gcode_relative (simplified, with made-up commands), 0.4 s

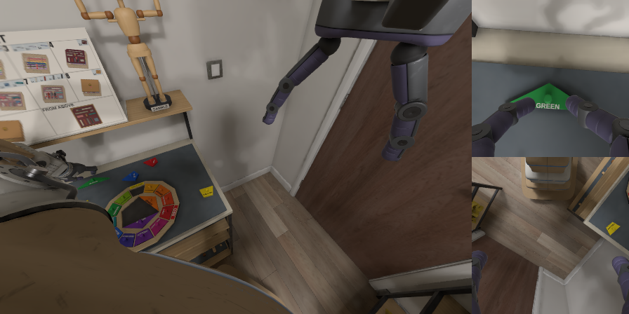R 283 24 530, 0 0 -100, 0 100 0, 126, tips 0 -74 146, 0 74 147. L 137 850 75, 25 48 -84, 90 -44 2, 31, tips 0 24 146, 0 -23 147. Base. Camera 85 44 651, 61 33 -72, 48 -88 0

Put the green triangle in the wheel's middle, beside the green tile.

T2 G91 G1 X1.8 Y7.4 Z-6.7 A1.5 B0.4 C-1.7 S31.5
